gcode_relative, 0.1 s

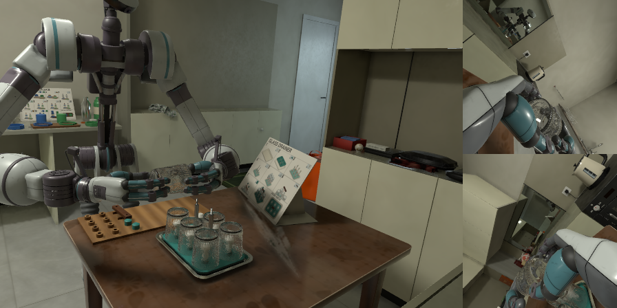R 678 -31 271, -1 100 3, 100 1 0, 63, tips 21 16 153, 33 99 155, 9 100 154. L 677 40 271, 2 -100 0, -100 -2 2, 102, tips 21 4 153, 34 -119 155, 9 -119 155. Base. Camera 1494 -330 572, -81 53 -24, 53 85 7

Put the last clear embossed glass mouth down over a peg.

T1 G91 G1 X0.1 Y-1.5 Z-0.7 A0.0 B0.0 C0.0 S48.6
T2 G91 G1 X-0.2 Y2.3 Z0.0 A0.0 B0.0 C0.0 S102.3
